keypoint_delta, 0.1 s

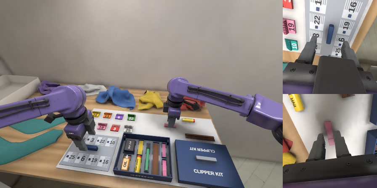R 145 477 412, 0 100 0, -13 0 -99, 26. L -213 435 287, 0 100 0, -13 0 -99, 60. Base. Camera 515, 0 59 81, 100 0 0

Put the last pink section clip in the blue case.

R500514500500500500500500500 L500500500 B500500500
